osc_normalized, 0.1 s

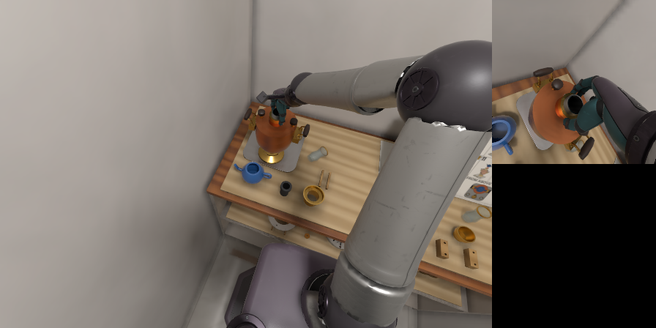R 568 267 260, -1 -1 -100, 86 51 -2, 52, tips 14 14 124, 24 82 125, 6 81 125, -10 40 64, -21 39 57. Base. Camera 6 179 857, 48 18 -86, 35 -94 0

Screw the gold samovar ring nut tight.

[0.001, 0.000, 0.002, 0.000, 0.004, -0.238, 0.22, 0.003, 0.011, -0.001, -0.003, -0.011, -0.002, 0.000, -0.006, -0.001, 0.000, 0.000, 0.000, 0.000, 0.003, -0.007, 0.000, 0.000, 0.000]
